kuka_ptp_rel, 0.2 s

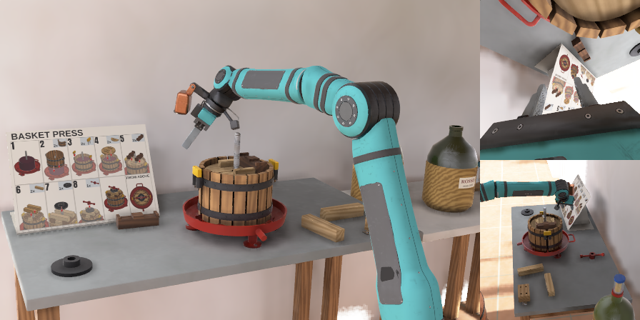R joints 1 18 78 30 64 -61, 921 92 240, 35 44 -83, -79 62 0, 54. Base. Camera -640 972 660, 80 -55 -26, -56 -83 4

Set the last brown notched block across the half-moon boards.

PTP_REL {A1 -2.53, A2 3.15, A3 -2.90, A4 0.48, A5 2.77, A6 -4.64}
